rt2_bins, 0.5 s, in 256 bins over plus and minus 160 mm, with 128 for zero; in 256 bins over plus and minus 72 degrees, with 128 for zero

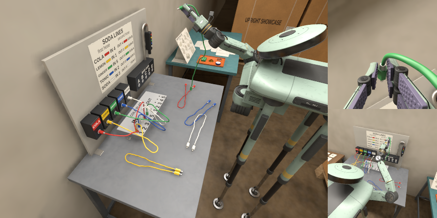R 672 -51 685, 82 4 57, 37 -79 -48, 15. Base. Camera 170 938 915, 41 -62 -66, -84 -55 -1

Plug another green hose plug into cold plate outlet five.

0 125 116 92 128 128 128 254 128 128 128
